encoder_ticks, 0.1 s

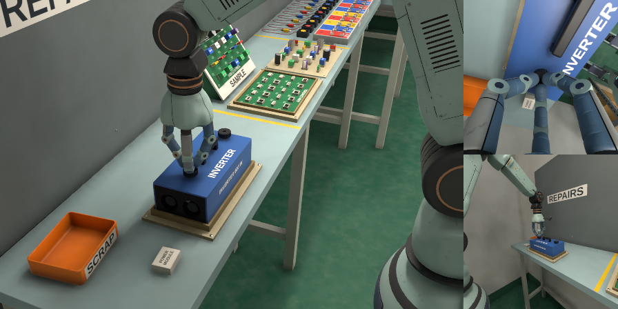R joints -6 6 109 -1 54 -167, 408 44 113, 0 0 -100, -99 10 0, 6, tips 0 -12 146, 10 5 146, -9 6 146. Torso joints 148. Base. Camera 48 700 613, 32 -77 -54, -92 -39 0
1977,2117,3291,2031,2657,146,6,0,-12,146,10,5,146,-9,6,146,148,0,0,2048

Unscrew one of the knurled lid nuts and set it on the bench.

1977,2112,3290,2031,2661,219,25,0,-21,149,19,10,148,-17,13,148,148,0,0,2048
